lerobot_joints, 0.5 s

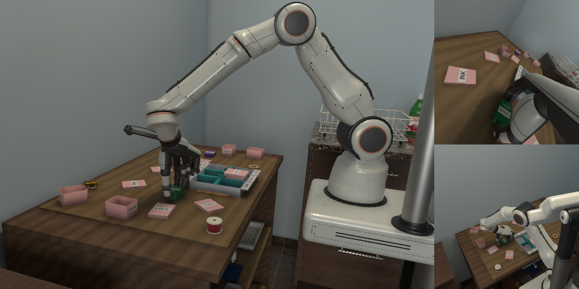R joints -19 32 100 -61 79 107, 607 50 41, -1 0 -100, 2 -100 0, 78, tips 21 17 177, 33 116 178, 9 116 178, -14 57 94, -30 55 84. Torso joints 502. Base. Camera 153 1012 459, 30 -92 -25, -95 -32 4
{"j1.pos": -19.1, "j2.pos": 32.5, "j3.pos": 99.7, "j4.pos": -60.6, "j5.pos": 78.5, "j6.pos": 107.0, "grip.pos": 57, "thumb_x.pos": 21.0, "thumb_y.pos": 16.7, "thumb_z.pos": 177.0, "index_x.pos": 33.4, "index_y.pos": 115.5, "index_z.pos": 178.2, "middle_x.pos": 8.7, "middle_y.pos": 116.2, "middle_z.pos": 178.0, "ring_x.pos": -14.2, "ring_y.pos": 56.8, "ring_z.pos": 93.9, "little_x.pos": -30.2, "little_y.pos": 55.4, "little_z.pos": 84.4, "t1.pos": 502.4, "forward.pos": 0.0, "left.pos": 0.0, "turn_left.pos": 0.0}

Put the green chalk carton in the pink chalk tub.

{"j1.pos": -19.0, "j2.pos": 32.5, "j3.pos": 99.7, "j4.pos": -60.6, "j5.pos": 78.5, "j6.pos": 107.1, "grip.pos": 48, "thumb_x.pos": 21.1, "thumb_y.pos": 23.8, "thumb_z.pos": 177.0, "index_x.pos": 33.4, "index_y.pos": 108.3, "index_z.pos": 178.2, "middle_x.pos": 8.7, "middle_y.pos": 109.0, "middle_z.pos": 178.1, "ring_x.pos": -14.3, "ring_y.pos": 57.5, "ring_z.pos": 93.5, "little_x.pos": -29.8, "little_y.pos": 55.4, "little_z.pos": 84.3, "t1.pos": 502.4, "forward.pos": 0.0, "left.pos": 0.0, "turn_left.pos": 0.0}
